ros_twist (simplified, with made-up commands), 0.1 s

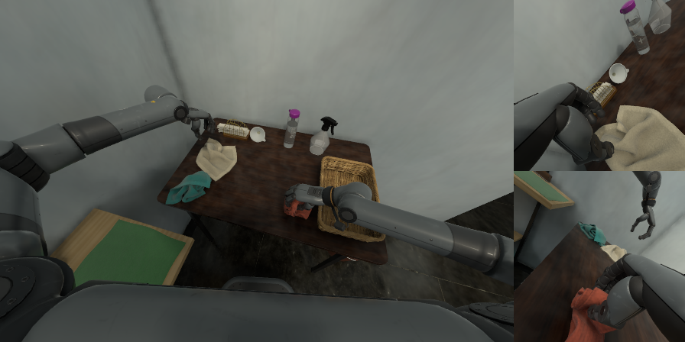R 421 -121 761, 10 25 -96, 38 88 27, 18, tips 17 29 124, 25 64 125, 6 64 125, -14 64 121. L 675 246 878, -1 -1 -100, -85 53 0, 41, tips 17 -18 124, 26 -76 125, 6 -76 125, -15 -76 121. Base. Head 3 53. Camera 125 4 1356, 60 3 -80, 5 -100 0

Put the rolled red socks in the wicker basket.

right_twist: {linear: {x: -0.009, y: -0.017, z: -0.006}, angular: {x: -0.33, y: 0.09, z: 0.01}}
right_gripper: {position: 0.028}
right_thumb: {thumb_x: 0.000, thumb_y: -0.055, thumb_z: 0.003}
right_index: {index_x: 0.011, index_y: 0.049, index_z: 0.000}
right_middle: {middle_x: 0.000, middle_y: 0.050, middle_z: 0.000}
right_ring: {ring_x: -0.012, ring_y: 0.058, ring_z: 0.000}
left_twist: {linear: {x: 0.000, y: 0.000, z: 0.000}, angular: {x: 0.00, y: 0.00, z: 0.00}}
left_gripper: {position: 0.042}
left_thumb: {thumb_x: 0.000, thumb_y: 0.000, thumb_z: 0.000}
left_index: {index_x: 0.000, index_y: 0.000, index_z: 0.000}
left_middle: {middle_x: 0.000, middle_y: 0.000, middle_z: 0.000}
left_ring: {ring_x: 0.000, ring_y: 0.000, ring_z: 0.000}
cmd_vel: {linear: {x: 0.000, y: 0.000}, angular: {z: 0.00}}
head: {pan: 0.00, tilt: 0.00}
